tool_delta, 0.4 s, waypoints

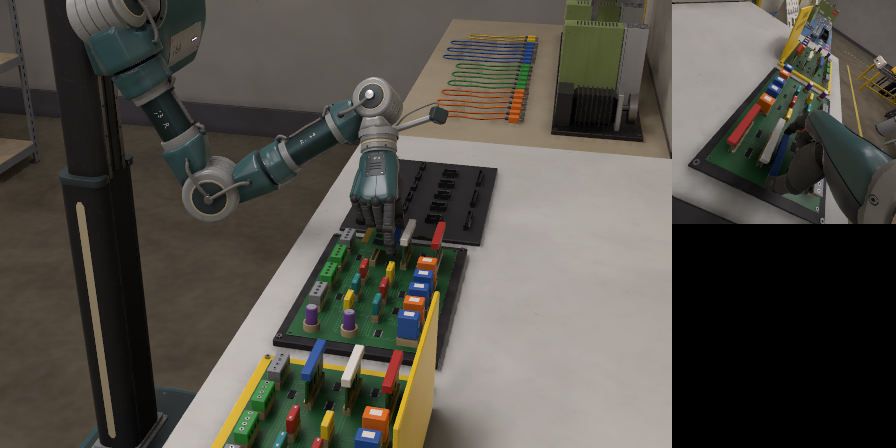R 96 644 1276, 19 98 -4, -24 1 -97, 48, tips 15 4 124, 15 90 125, 7 44 64, -9 41 57, -21 41 52. Base. Camera 697, 0 44 90, 100 0 0

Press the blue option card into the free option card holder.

R510499451500500500485t501516500i501485500m500501499r499503498l500501499 B500500500
